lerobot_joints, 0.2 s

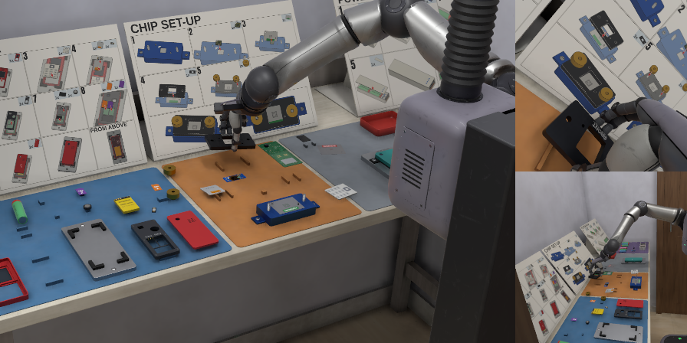R joints 113 2 42 80 74 48 -70, 609 37 60, 10 8 -99, 95 -29 7, 49, tips 13 8 105, 20 70 105, 5 70 105, -8 36 47. Torso joints 775. Base. Camera -739 948 872, 71 -52 -48, -57 -82 4
{"j1.pos": 113.2, "j2.pos": 1.8, "j3.pos": 42.4, "j4.pos": 80.3, "j5.pos": 74.5, "j6.pos": 47.9, "j7.pos": -70.4, "grip.pos": 61, "thumb_x.pos": 12.9, "thumb_y.pos": 8.3, "thumb_z.pos": 104.7, "index_x.pos": 19.6, "index_y.pos": 69.8, "index_z.pos": 105.3, "middle_x.pos": 4.8, "middle_y.pos": 70.1, "middle_z.pos": 104.7, "ring_x.pos": -8.4, "ring_y.pos": 35.8, "ring_z.pos": 47.2, "t1.pos": 775.3, "forward.pos": 0.0, "left.pos": 0.0, "turn_left.pos": 0.0}

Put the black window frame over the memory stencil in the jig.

{"j1.pos": 116.7, "j2.pos": -1.1, "j3.pos": 42.4, "j4.pos": 89.1, "j5.pos": 69.4, "j6.pos": 59.9, "j7.pos": -39.0, "grip.pos": 43, "thumb_x.pos": 14.3, "thumb_y.pos": 24.9, "thumb_z.pos": 102.8, "index_x.pos": 18.9, "index_y.pos": 59.3, "index_z.pos": 104.4, "middle_x.pos": 4.6, "middle_y.pos": 63.0, "middle_z.pos": 103.6, "ring_x.pos": -8.3, "ring_y.pos": 35.9, "ring_z.pos": 47.2, "t1.pos": 775.3, "forward.pos": 0.0, "left.pos": 0.0, "turn_left.pos": 0.0}
